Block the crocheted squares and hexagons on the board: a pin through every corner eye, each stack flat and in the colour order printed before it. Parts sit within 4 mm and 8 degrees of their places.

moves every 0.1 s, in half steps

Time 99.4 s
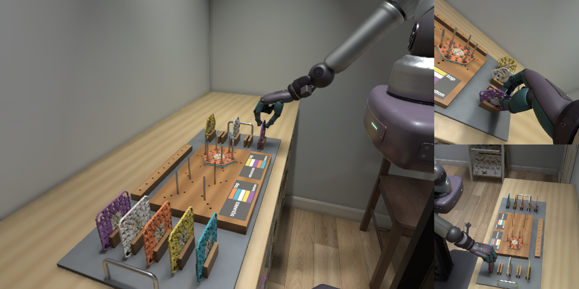C525 R540581464477597508408476532009t515535625i524559626m506559626r490540566l479539560e637472443

Rt500506500i500495500m500494500
Rt500505500i500495500m500494500
R502496498t500501500i500494500m500494500
R502478498t500505498i499498499m500498498
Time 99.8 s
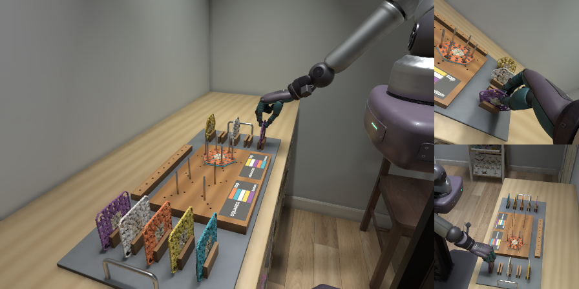C525 R540580464477597508408476532002t515537625i525555626m506555627r490540566l479539560e637472443

R500456498t501513496i498497498m500496497r500501498l500500499
R500430500t502520493i498495497m499494496r500500497l501500497
R500412498t502520493i498492497m499492496r500500497
R500390498t502518493r500500497l501501497
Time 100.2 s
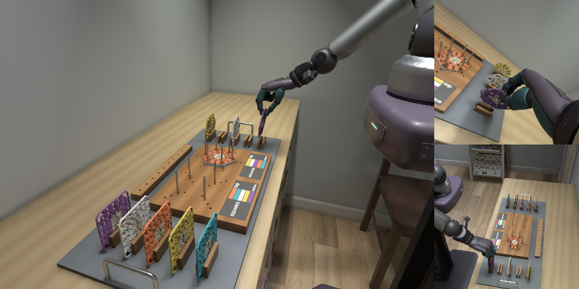C525 R540568464477597508408476532000t515540625i524556626m506555625r490540563l479539557e640465438

R497382496500500498500m500491496r500500497
R484404486498496486500r500500497l500500498
R466440475498492474500r500500497l500500498
R450478467498488462500
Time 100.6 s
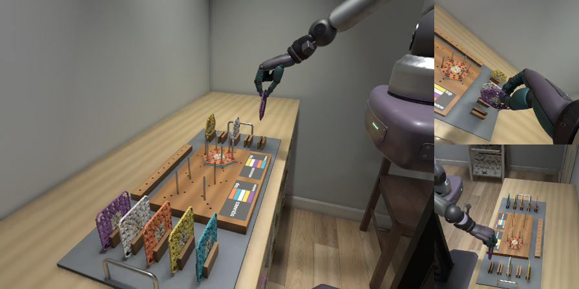C525 R537552462487599507406485529000t515540625i524555626m507555626r490540559l479540554e638452429

R444502464497488458500t501517493r500501498l500501498
R443514462497488456500
R443518461497490456500
R443518461499488456500r499501498l500501499
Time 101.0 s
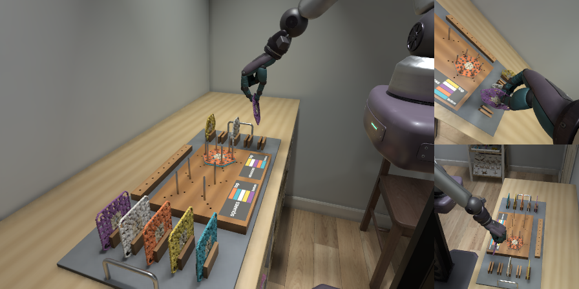C525 R528555455514599504403512522000t515540624i523555625m507555625r490541558l479541552e612440428

R443520461499488456500e372492498
R445520460499488454500e384510507
R445522462499488454500r500502499l500501499
R445522460499488454500
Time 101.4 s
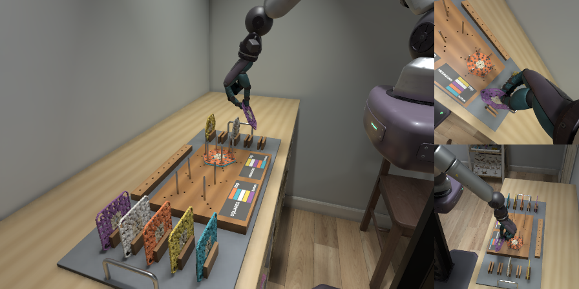C525 R519559449541591505409540515000t515540624i523555625m507555625r490543556l478542551e590441429

R445524460499488456500
R447524460497488456500
R447524460497488456500
R447524460497488454500
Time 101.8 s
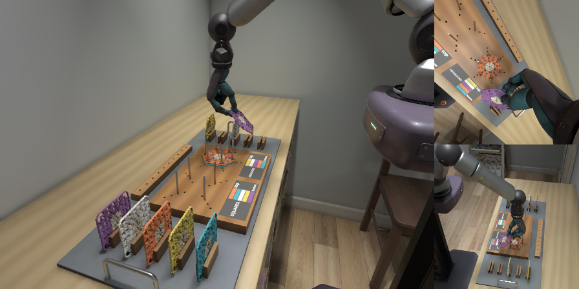C525 R510563442564577507423563507000t515540624i523555625m507555625r490543556l478542551e570449431

R447524458499488454500
R449526458499488456500
R449526460499488456500
R449526460497488456500
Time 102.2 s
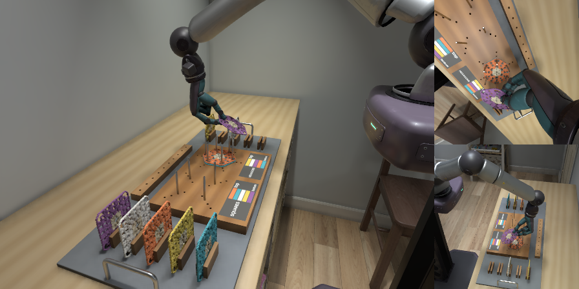C525 R502566436580559510440580502000t515540624i523555625m507555625r490543556l478542551e549463428

R449526460497488454500
R451526459497488456500
R456526463497488458500
R467530471499490468500
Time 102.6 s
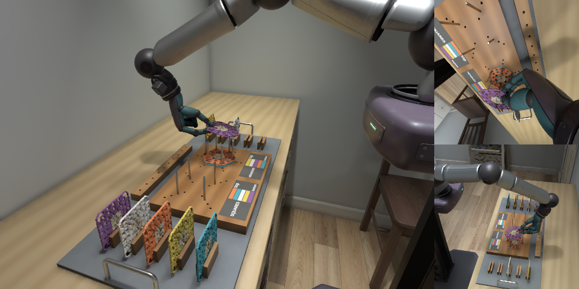C525 R492571429593533516467594496000t515540624i523555625m507555625r490543556l478542551e531481420

R478532479498494478500
R490522489500496488500
hold
R502502500
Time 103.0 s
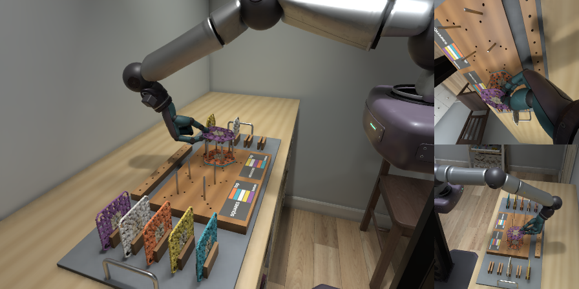C525 R490574427595526518475597495000t515540624i523555625m507555625r490543556l478542551e525492414

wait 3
R502498502
R505498503
hold
hold
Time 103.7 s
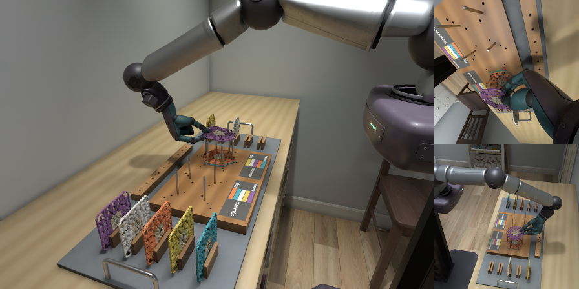C525 R490575427595526518475597495000t515540624i523555625m507555625r490543556l478542551e525492414

hold
hold
R502506500496500503500
R502516500492502503500e504520514
R502524500
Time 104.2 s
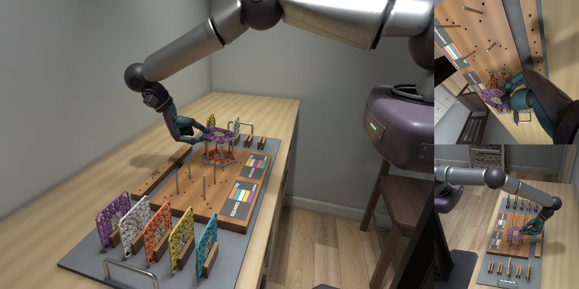C525 R490575427595527518474596494000t515540624i523555625m507555625r490543556l478542551e525493415

R502526500
R502526500
R502528500
R504530499499500504500
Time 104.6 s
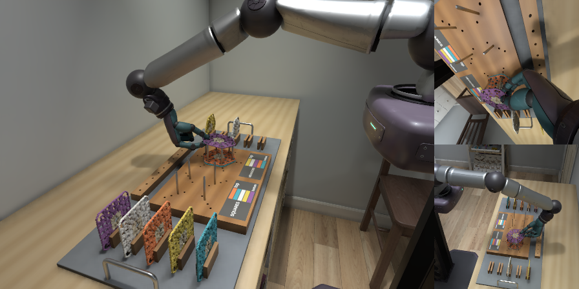C525 R490580427595528516473596492000t515540624i523555625m507555625r490543556l478542551e525497416

R504532499498500511500
R504528499496500515500
R504526499496500515500
R504516499
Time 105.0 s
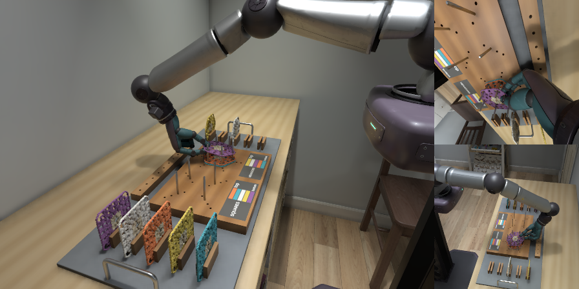C525 R490586427593533516468594491000t515540624i523555625m507555625r490543556l478542551e526497418

hold
Ri499493497m498491495
hold
hold
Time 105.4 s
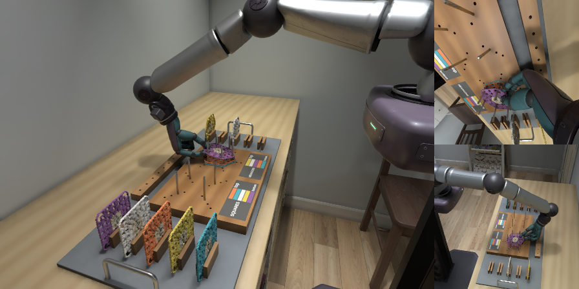C525 R490588427592536516465593490000t515540624i524555625m506554625r490543556l478542551e527496418

R504500501499500516500t501509497i499496499m500496498
R509500503497500531500t500501500i499500500m501500500
R509498503495500543500t500498500i500502500m501502500
R504500499493500546500t500496500i500504500m500504500
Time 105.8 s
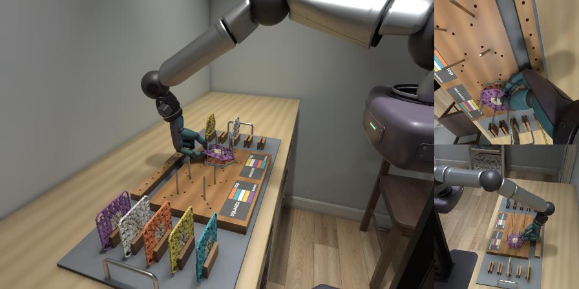C525 R491588427586549516452587489003t515538625i524557626m507556626r490543556l478542551e532488423

R487504496491500546500t500493500i500506500m500506500r500499502l500499501
R477508494491502546500t500494500m500505500r500496503l501498505e545470539
R488508498493502546500t500497500i500502500r500499505l500499503
R508506501493502546500m499500500r500499504l501499505
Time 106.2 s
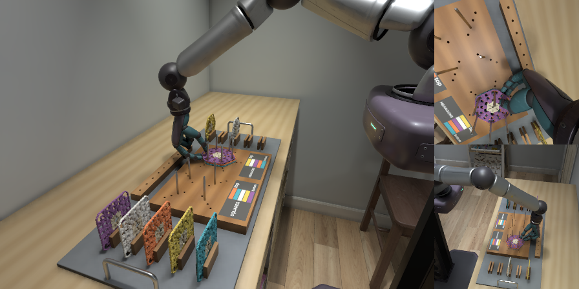C525 R487590426571569513432572486015t515532625i524562626m507562625r490540558l478541554e541480430

R521502505494500541500i500499500m500499500r500501505l500500503
R519496503494500535500
R502480498496502525500r500500502l500500502
R487460496499506516500r500500502
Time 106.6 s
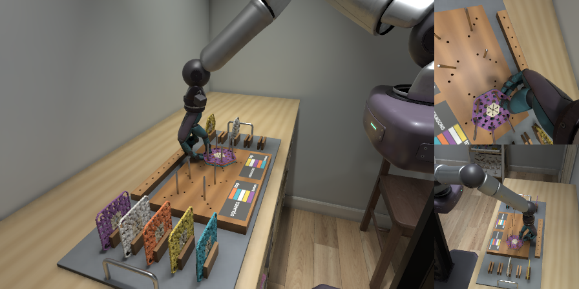C525 R489591427552585510417553484014t515532625i524561626m507561625r490541564l478540557e551473436

R485436494501512520500
R494422499500518528500r500499501l501499501
R509422509497520535500r500499501e569430503
R519432519492522536500
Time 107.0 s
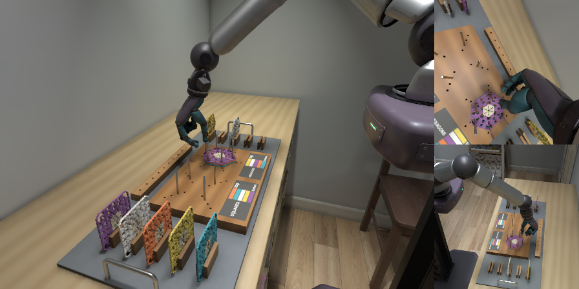C525 R486579427538592506408538492014t515532625i524561626m507561625r490540566l479539559e558461434

R528452538487520534500
R537470555483520533500
R548484569481520533500
R557492580483522533500
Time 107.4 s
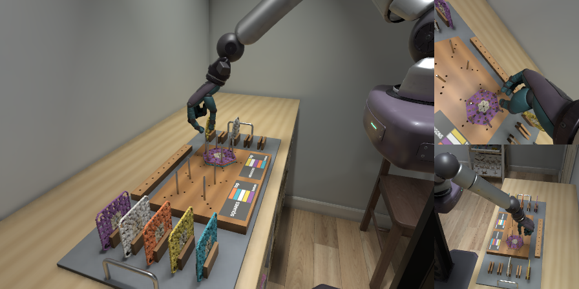C525 R491572435517598494402518502014t515532625i524561626m507561625r490540566l479539559e576458441

R565496591491524532500
R570496596501526530500
R570498596513526528500
R570498594522524525500
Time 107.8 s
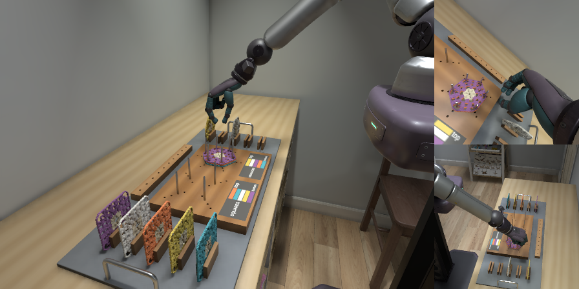C525 R501572449499600490401501515014t515532625i524561626m507561625r490540566l479539559e596461447

R570498594524524524500
R567500592520522525500
R559516578514518524500
R544532558507514519500
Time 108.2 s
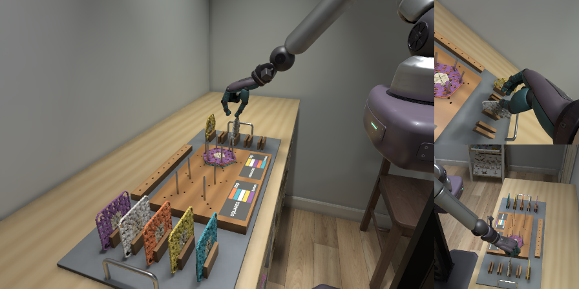C525 R514572468482598506406481529014t515532625i524561626m507561625r490540566l479539559e605460446

R525546532504508512500
R510546513
R502532502
hold
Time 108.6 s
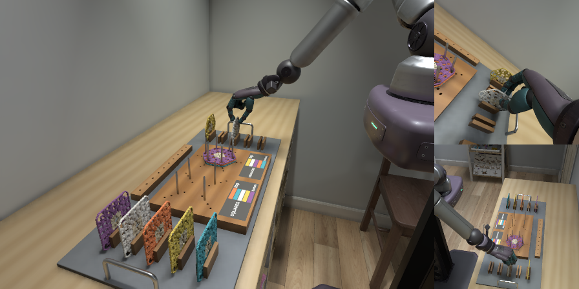C525 R517580473477597508408476532014t515532625i524561626m507561625r490540566l479539559e607467449

hold
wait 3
R501498496
R501498494
hold
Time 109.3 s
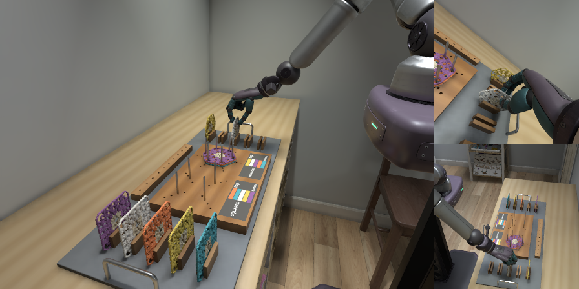C525 R517580472477597508408476532014t515532625i524561626m507561625r490540566l479539559e606466449

hold
hold
Rt500506500i500495500m500495500
hold
Rt500506500i500494500m500494500
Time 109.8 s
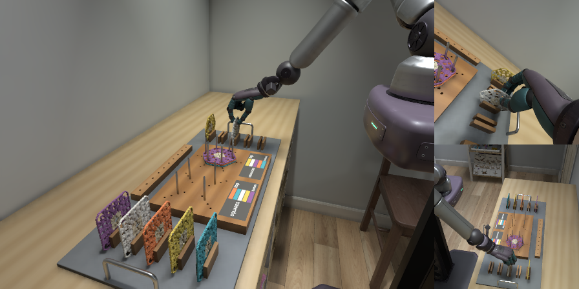C525 R517580472477597508408476532007t515536625i524558626m507557626r490540566l479539559e606466449

Rt500506500i500494500m500494500
R500494498t500501500i500494500m500494500
R500478498t500508497i499497498m499497498r500500499
R502456498t501515494i498495497m499496496r500500497l500500498
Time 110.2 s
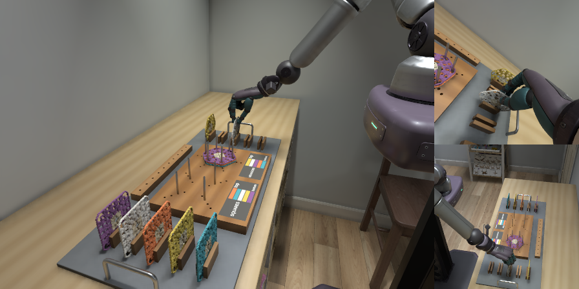C525 R516579472477597508408476532002t515536626i524553626m507553626r490540566l479539559e606466449

R502430498t502521491i498494496m499494495
R502410498t502518493r500500497l501500497
R502390498i498491497m499491496r500500497
R499380496500500498500i498491497r500500497l501501498
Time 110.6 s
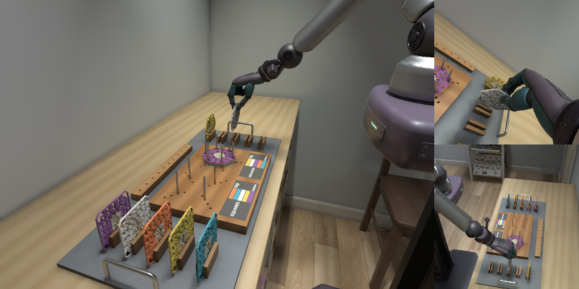C525 R516565472477597508408476532000t515540624i524555625m506555625r490540562l479539556e613458443

R491402481502496486500r500500497l500500498
R479440469503492469500
R471480456506490459500r500501497l500500498e414438459
R468502454507490454500e392446459
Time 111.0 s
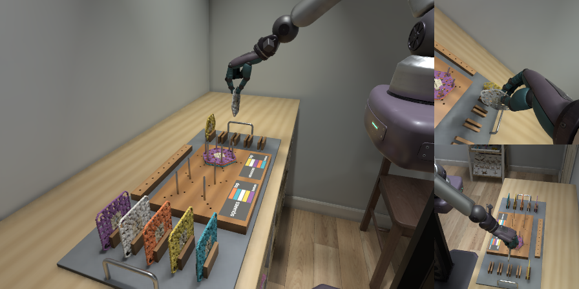C525 R514552468491599509405489528000t515539624i523554626m506554625r490540559l479539554e610447436

R471514456509492456500e384456458
R471516456511492456500r499501499l500501498e384466458
R471516458511494456500e391480465
R471516456511494454500e401496473
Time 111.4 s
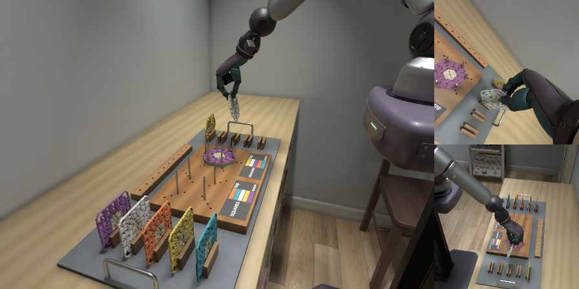C525 R510555461518597515404515523000t515539624i523554626m506554625r490541557l478541552e590441429

R471518456507494454500r500501499l500501499
R470522454503494453500
R472522454497494454500
R470524452493494455500
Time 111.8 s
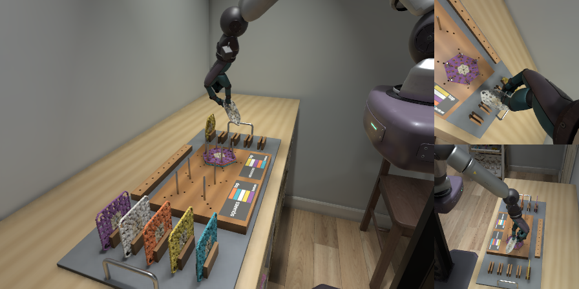C525 R505559453545588518411541520000t515539624i523554626m506554625r490542556l478542551e574445428

R470524452487494456500
R470524452483492458500
R470524452481492458500
R472524452483490458500
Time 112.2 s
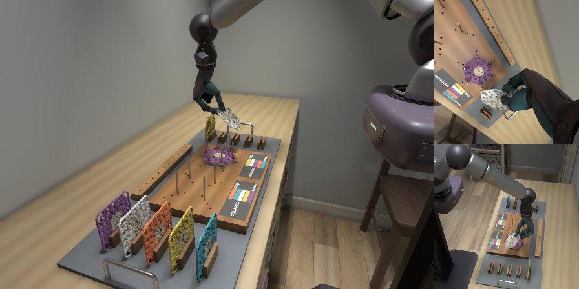C525 R500563445566574512425565512000t515539624i523554626m506554625r490542556l478542551e560455430

R472526452485490456500
R472526452487490456500e411588486
R472526452491488457500
R472526452495488456500
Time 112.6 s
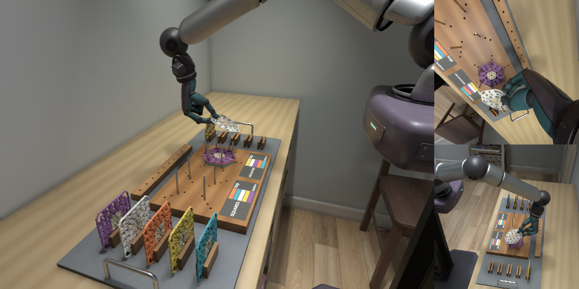C525 R495567436583555511444583501000t515539624i523554626m506554625r490542556l478542551e544470428

R474526452497488456500
R474528452499488456500
R480532461498490464500
R487534472500492474500
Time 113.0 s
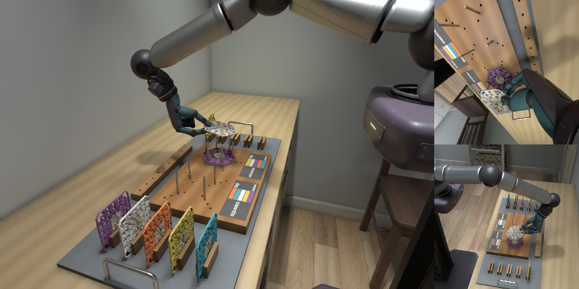C525 R490571428593532517468595496000t515539624i523554626m506554625r490542556l478542551e529487419

R496524486500496486500
hold
R502502500
Rt501517494i498490496m500492496r500501500
